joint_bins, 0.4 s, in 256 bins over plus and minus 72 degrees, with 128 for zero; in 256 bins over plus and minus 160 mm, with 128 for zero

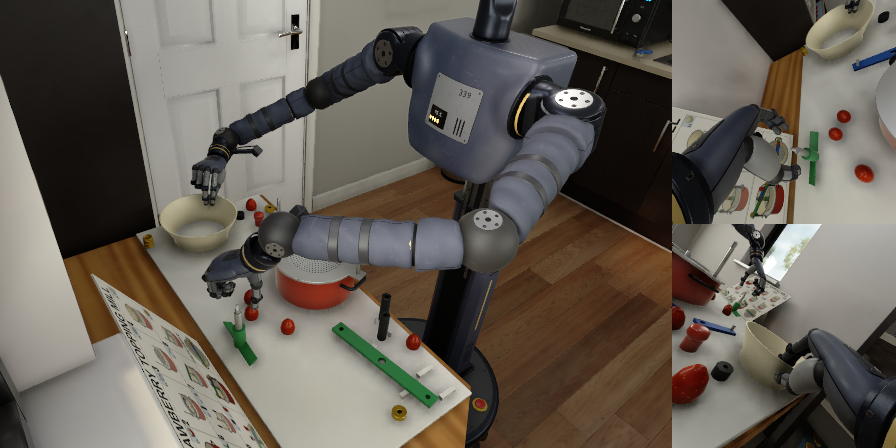R joints 3 55 -13 60 151 -63 -111, 489 -438 60, 46 49 -74, 51 54 67, 0, tips 15 38 124, 23 52 125, 6 53 125, -10 40 66, -21 39 59. L joints 76 19 -88 68 87 -47 -15, 633 -3 142, 0 1 -100, -49 87 1, 59, tips 15 -10 124, 24 -84 125, 7 -84 125, -10 -40 66, -21 -39 59. Torso joints 781. Camera 925 634 827, -51 -63 -59, -80 59 6

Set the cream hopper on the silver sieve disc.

127 128 130 130 127 128 129 0 130 142 119 126 122 124 127 121 124 128 128 126 128 128 126 128 128 128 128 128 128 128 158 128 128 128 128 128 128 128 128 128 128 128 128 128 128 128 128
